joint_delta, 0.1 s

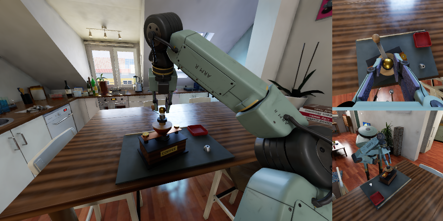R joints 42 122 -45 92 -73 108 48, 652 131 225, 46 15 -88, 32 -95 0, 29. Torso joints 599. Base. Head 13 19. Camera 247 21 351, 92 21 -32, 22 -97 0

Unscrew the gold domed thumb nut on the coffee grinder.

R478431544481518505293489 T501 B500500500
